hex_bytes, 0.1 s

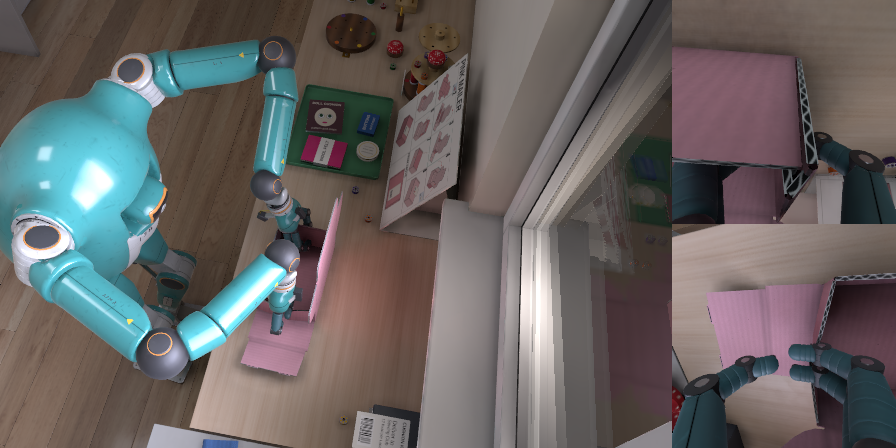R -82 1353 541, -4 98 -21, 19 21 96, 10, tips 0 -14 129, 12 12 131, -12 13 130. L -28 1393 783, 40 91 -9, 21 0 98, 12, tips 0 13 127, 12 -16 131, -12 -16 131. Base. Camera 2234, 3 86 51, 100 -3 0

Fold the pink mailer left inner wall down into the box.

800800800800800800E28800800800800800800800800800800800800800800800FF4800800800800800800800800800800800800
